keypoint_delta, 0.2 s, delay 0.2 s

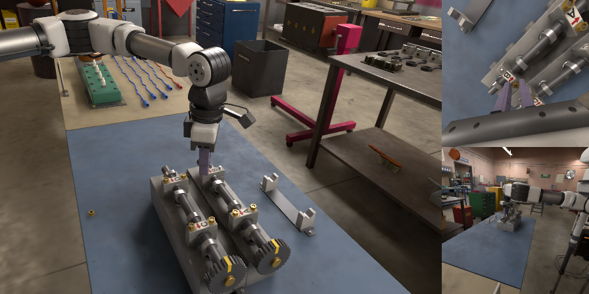R -11 403 570, 0 100 0, -9 0 -100, 17. Base. Camera 530, 3 52 85, 100 -6 0

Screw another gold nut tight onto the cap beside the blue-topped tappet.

R500499500471501490529501510 B500500500
